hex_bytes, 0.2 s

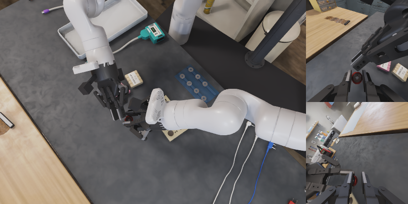R -67 700 240, 29 54 -79, -75 64 16, 20. L -25 704 221, -69 71 16, 22 0 97, 25. Camera 819, 5 93 36, 100 -6 0

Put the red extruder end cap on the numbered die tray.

86281A792800800800C40800800800800800800D0E
